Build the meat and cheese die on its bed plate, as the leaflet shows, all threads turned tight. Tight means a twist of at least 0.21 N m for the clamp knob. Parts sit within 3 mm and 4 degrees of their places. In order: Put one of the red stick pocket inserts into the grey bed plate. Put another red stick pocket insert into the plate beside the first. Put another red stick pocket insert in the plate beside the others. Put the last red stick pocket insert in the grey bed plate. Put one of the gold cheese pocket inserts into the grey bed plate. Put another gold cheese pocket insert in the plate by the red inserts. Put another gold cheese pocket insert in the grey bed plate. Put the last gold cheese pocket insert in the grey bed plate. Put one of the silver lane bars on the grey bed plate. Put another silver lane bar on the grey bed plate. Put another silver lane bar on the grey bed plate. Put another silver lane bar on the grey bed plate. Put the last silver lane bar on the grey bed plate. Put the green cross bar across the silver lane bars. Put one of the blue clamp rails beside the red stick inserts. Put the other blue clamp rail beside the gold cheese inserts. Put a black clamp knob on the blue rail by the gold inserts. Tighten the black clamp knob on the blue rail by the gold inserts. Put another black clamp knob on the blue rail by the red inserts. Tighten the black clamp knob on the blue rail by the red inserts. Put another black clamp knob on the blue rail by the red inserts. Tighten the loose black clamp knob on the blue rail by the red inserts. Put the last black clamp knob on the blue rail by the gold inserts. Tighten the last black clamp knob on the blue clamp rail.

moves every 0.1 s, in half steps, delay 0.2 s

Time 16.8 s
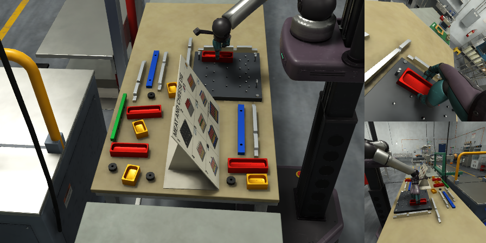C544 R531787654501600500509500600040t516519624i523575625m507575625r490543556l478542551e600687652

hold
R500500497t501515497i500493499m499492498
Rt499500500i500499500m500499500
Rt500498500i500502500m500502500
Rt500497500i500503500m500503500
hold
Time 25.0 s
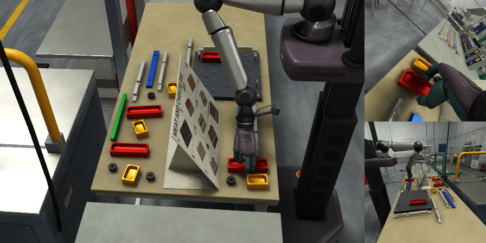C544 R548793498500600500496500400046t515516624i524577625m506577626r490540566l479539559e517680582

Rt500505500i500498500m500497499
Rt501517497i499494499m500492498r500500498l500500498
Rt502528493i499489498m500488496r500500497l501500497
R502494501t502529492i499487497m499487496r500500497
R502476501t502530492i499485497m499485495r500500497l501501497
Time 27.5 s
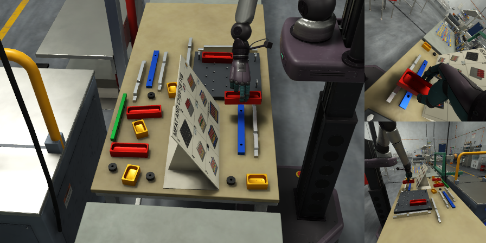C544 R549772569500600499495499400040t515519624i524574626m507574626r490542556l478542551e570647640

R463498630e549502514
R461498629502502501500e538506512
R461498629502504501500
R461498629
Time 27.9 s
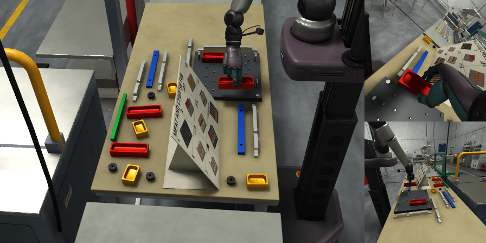C544 R544772591500600499494499400040t515519624i524574626m507574626r490542556l478542551e582646644

R461498629
R461498629500502500500
R463498624
R467508613501504498500
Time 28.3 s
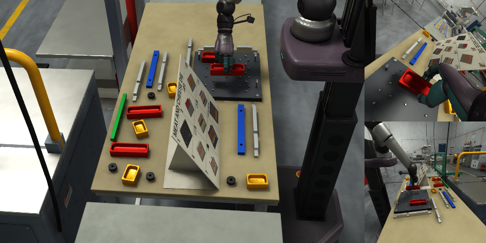C544 R537772614500600499492499400040t515519624i524574626m507574626r490542556l478542551e586649646

R473520594
R481536564
R490548536
R495550514502500501500
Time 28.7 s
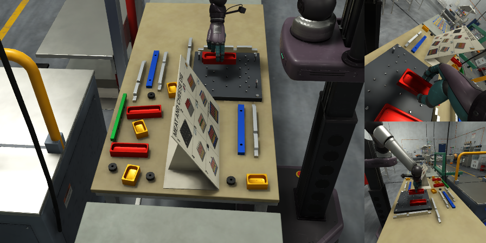C544 R531774634500600499491499400040t515519624i524574626m507574626r490542556l478542551e585655648

R500546506
R502530501
Rt504530492m499485495r500501500
hold
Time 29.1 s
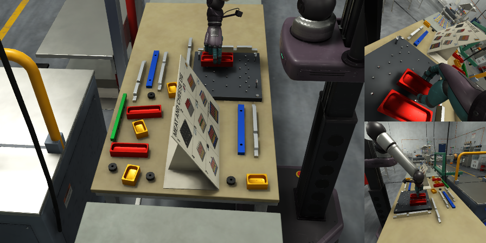C544 R530782639500600499490499400040t515519624i524574626m507574626r490542556l478542551e583664649

hold
hold
hold
hold
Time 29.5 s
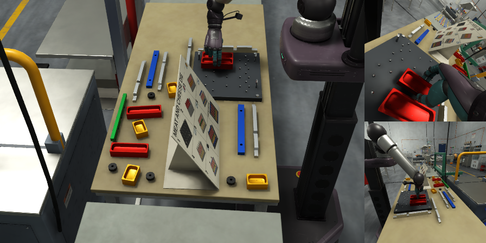C544 R530784639500600500490500400040t516519625i524574626m506574626r490543556l478542551e582666649

R502496494
hold
Rt501530492
hold
hold
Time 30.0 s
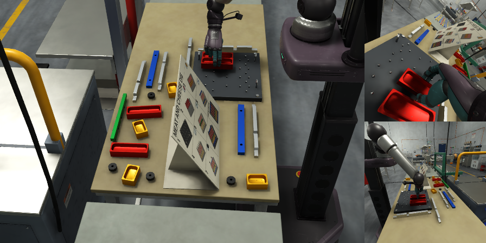C544 R530784639500600500490500400040t516519625i524574626m506574626r490543556l478542551e582665649

R503498497500498500500
R501500496500496503500
R501502496499494504500
R500504497
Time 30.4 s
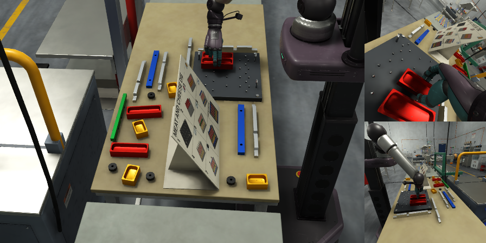C544 R530784639500600500491500400040t516519624i524574626m506574626r490543556l478542551e582665649

R501506498
R501508498500500500500
R503510497
R503510497
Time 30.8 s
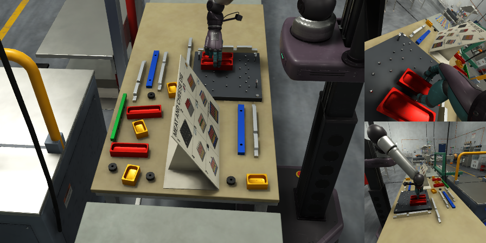C544 R530786639499600499493499400040t516519624i524574626m506574626r490543556l478542551e582667649

R503508497
hold
hold
R501498498
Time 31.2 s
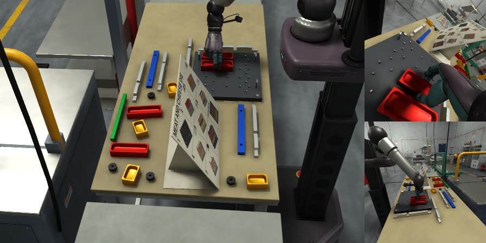C544 R530788639499600499493499400040t516519624i524574626m506574626r490543556l478542551e582669649

hold
hold
R501500498t500515497i499492499m500492498
Rt501500500i500499500m500499500
Rt500498500i500502500m500502500
Rt500496500i500504500m500504500
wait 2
R503488497
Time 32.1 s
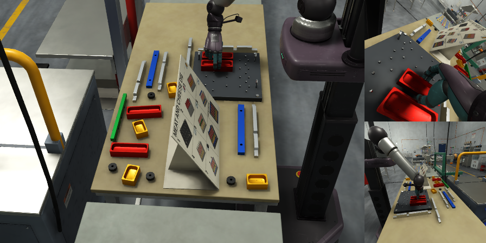C544 R530788639499600499493499400045t516516624i524576626m506576626r490543556l478542551e582669649

R501466498t500497500
R486444485503502503500t500494500i500503500m500503500r500499504l500499501
R462428464506502505500t500496500l501498505
R437436439506502508500t499499500r500497504l500499504
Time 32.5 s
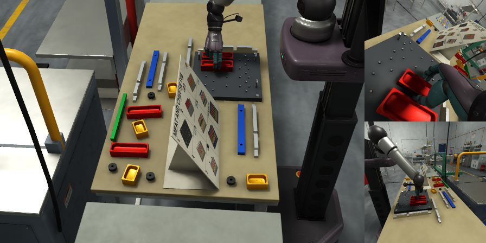C544 R530786639499600499493499400048t516515624i524578626m506578626r490543556l478542551e582667649

R413456423501500508500r500499505l500499503
R402480414495498506500r500499505l501498503
R398492410492496503500t500501500m500500499r500500504l501498503
R398496407495492503500
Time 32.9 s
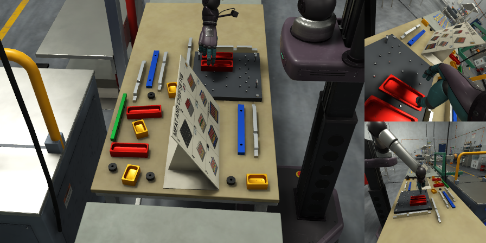C544 R521776631495600502492502400054t515512624i524581626m506581626r490540561l478540555e579658647

R399496406499490504500r500500501l500500502
R398492407502490504500r500500501
R396492409502492507500l500501501
R394492412502492507500l500501501
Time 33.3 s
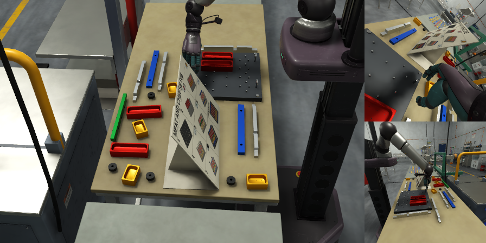C544 R503775616493600498496498400054t515512624i524581626m506581625r490540565l479538558e566662643

R394492412501492508500
R394494412502492507500
R395498410501492508500
R397508412
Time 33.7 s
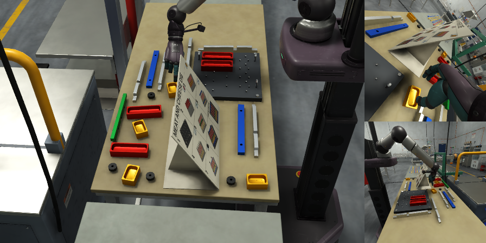C544 R484774601490600499501499400054t515512624i524581626m506581625r490540566l478539559e551664635

R399518411500494506500
R405534414500496506500
R418548417
R438556432502502504500
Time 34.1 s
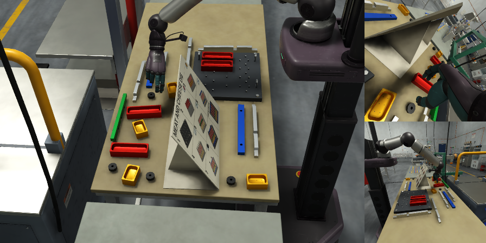C544 R466775586487599499505499400054t515512624i524581626m506581625r490540566l478539560e538671623

R459552450
R478538470
R492520488500502500500
hold
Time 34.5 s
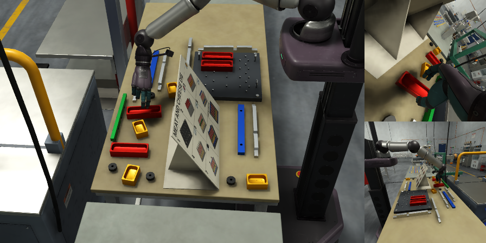C544 R453784573485599499505500400054t515512624i524581626m506581625r490540566l478539560e528682611

hold
hold
hold
hold
hold
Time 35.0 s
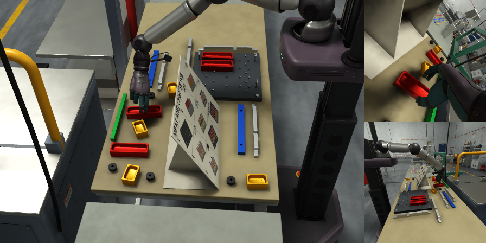C544 R452786572486599499505500400054t515512624i524581626m506581625r490540566l478539560e527685608

R502498501
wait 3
R504514501
R504530501500500503500
R504540501
R503538500
R502524501
